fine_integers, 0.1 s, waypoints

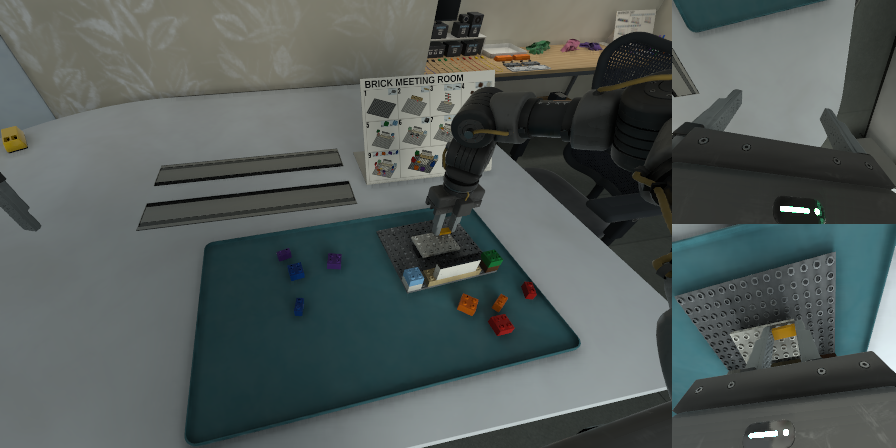R 572 -406 55, 0 0 -100, 1 -100 0, 31. L 449 320 307, 0 0 -100, -90 43 0, 110. Base. Camera 129 -20 581, 69 -18 -70, -25 -97 0
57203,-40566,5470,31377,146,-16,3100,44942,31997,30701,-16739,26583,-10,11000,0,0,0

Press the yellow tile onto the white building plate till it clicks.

57419,-40616,5751,31367,213,-63,0,44969,32010,30675,-16687,26619,5,11000,1,0,-2
